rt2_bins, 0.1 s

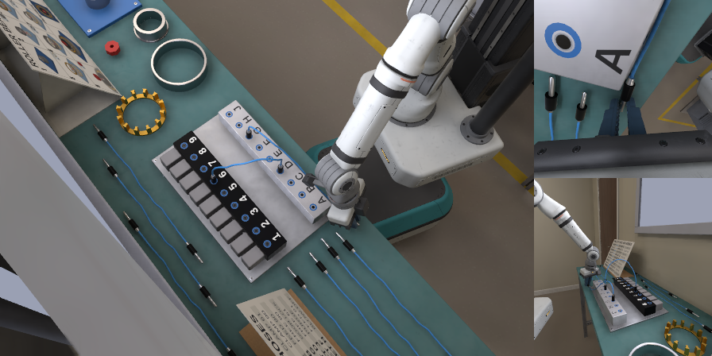R 359 273 15, -25 25 -94, -72 -69 1, 10. Base. Camera 719 547 1195, -16 -35 -92, -93 37 2

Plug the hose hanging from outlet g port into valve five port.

0 128 128 128 128 128 130 201 128 128 128
